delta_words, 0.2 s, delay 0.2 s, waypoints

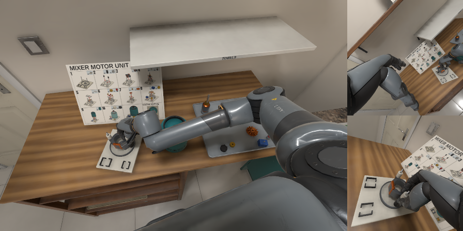R -196 594 317, -13 99 -7, -75 -5 66, 15, tips 17 30 123, 25 61 125, 6 63 125, -13 42 57. L -423 103 136, -1 100 0, -1 0 -100, 96, tips 17 13 122, 29 -106 123, 6 -107 125, -18 -107 121. Base. Head -20 54. Camera 1590, 0 80 59, 100 0 0

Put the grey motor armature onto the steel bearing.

R up 1 tipaway 0 open 8t500497500i501506500m500504500r500498510 L right 0 tipaway 0 B500500500
